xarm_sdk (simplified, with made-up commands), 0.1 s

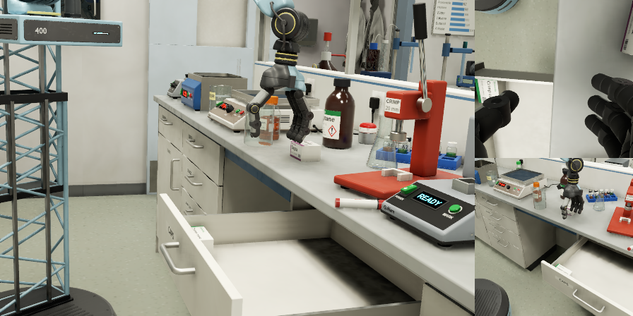R 781 264 1031, -4 -7 -100, 51 85 -8, 89, tips 0 -57 176, 30 55 178, 0 55 178, -30 55 178. Camera 1707 -970 1269, -64 74 -20, 75 66 5
arm.set_servo_cartesian([781.3, 263.8, 1031.1, -175.2, 0.3, 149.0])
arm.set_gripper_position(498)
arm.move_thumb(0.0, -57.4, 175.6)
arm.move_index(30.3, 55.2, 178.0)
arm.move_middle(0.0, 55.1, 178.1)
arm.move_ring(-30.3, 55.5, 177.9)

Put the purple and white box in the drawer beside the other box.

arm.set_servo_cartesian([776.3, 318.3, 1028.8, -179.7, 0.2, 149.0])
arm.set_gripper_position(501)
arm.move_thumb(0.0, -57.8, 175.6)
arm.move_index(30.3, 55.6, 178.0)
arm.move_middle(0.0, 55.5, 178.1)
arm.move_ring(-30.3, 55.8, 177.9)
